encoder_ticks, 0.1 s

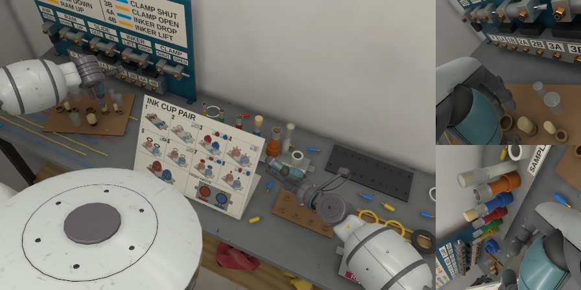R joints 91 58 -87 118 -56 16 -84, 630 4 190, -2 97 26, 45 24 -86, 11, tips 24 36 133, 26 80 136, 9 55 93. L joints 126 89 -114 108 49 -79 95, 590 680 100, 0 -1 -100, -37 -93 1, 37, tips 21 -29 153, 33 -87 155, 9 -87 154. Torso joints 465. Base. Camera 40 -209 1059, 51 33 -80, 55 -84 1
3079,2710,1062,3391,1412,2230,1092,11,24,36,133,26,80,136,9,55,93,3482,3062,756,3277,2605,1146,3131,37,21,-29,153,33,-87,155,9,-87,154,465,0,0,2048

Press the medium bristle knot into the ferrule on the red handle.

3078,2710,1062,3391,1413,2230,1091,11,24,36,133,26,80,135,9,55,93,3464,3058,750,3273,2593,1166,3149,37,21,-29,153,33,-86,155,8,-86,154,465,0,0,2048
